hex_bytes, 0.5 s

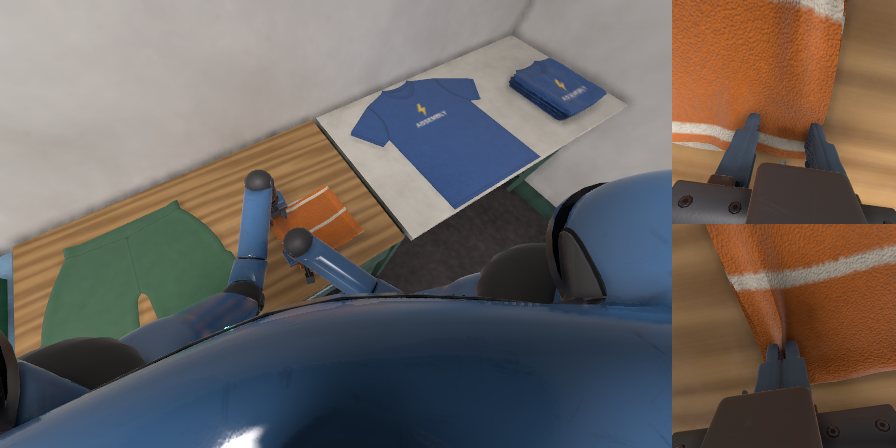R -115 778 250, -9 98 15, 85 0 53, 5. L -216 779 396, 0 100 1, -85 0 -52, 46. Base. Camera 959, 0 90 43, 100 0 0

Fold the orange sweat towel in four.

80F7F47B77AC7CC7F49BB7F881379484B81C7FE7AC800800800
